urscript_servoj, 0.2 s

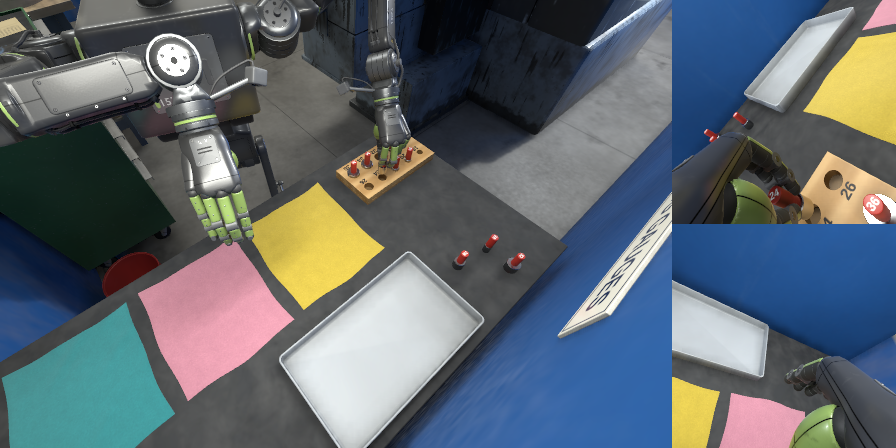R joints 107 12 -87 109 -109 95 -84, 424 46 273, 0 0 -100, 100 0 0, 96, tips 15 -12 123, 21 106 124, 4 106 125, -13 107 122, -28 104 102. L joints 52 124 -91 139 47 -17 41, 250 413 97, 4 -1 -100, -100 8 -4, 7, tips 16 -35 124, 24 -55 125, 5 -58 125, -10 -42 56, -22 -42 51. Torso joints 459. Base. Camera 790 97 705, -53 18 -83, 34 94 -1
servoj([1.8635, 0.2049, -1.5160, 1.9063, -1.9030, 1.6641, -1.4651]) # right
rq_move(0) # right
set_thumb([0.015, -0.012, 0.123]) # right
set_index([0.021, 0.106, 0.124]) # right
set_middle([0.004, 0.106, 0.125]) # right
set_ring([-0.013, 0.107, 0.122]) # right
set_little([-0.028, 0.104, 0.102]) # right
servoj([0.9138, 2.1665, -1.5831, 2.4279, 0.8240, -0.2959, 0.7117]) # left
rq_move(237) # left
set_thumb([0.016, -0.035, 0.124]) # left
set_index([0.024, -0.055, 0.125]) # left
set_middle([0.005, -0.058, 0.125]) # left
set_ring([-0.010, -0.042, 0.056]) # left
set_little([-0.022, -0.042, 0.051]) # left
set_torso([0.459])
set_base([0.000, 0.000, 0.0000])

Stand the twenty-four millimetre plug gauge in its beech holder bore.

servoj([1.8636, 0.2079, -1.5158, 1.9095, -1.9031, 1.6642, -1.4646]) # right
servoj([0.9534, 2.1455, -1.6319, 2.4212, 0.7802, -0.3128, 0.7308]) # left
rq_move(255) # left
set_thumb([0.016, -0.052, 0.118]) # left
set_index([0.022, -0.047, 0.122]) # left
set_middle([0.005, -0.046, 0.119]) # left
set_ring([-0.010, -0.043, 0.056]) # left
set_little([-0.021, -0.042, 0.050]) # left
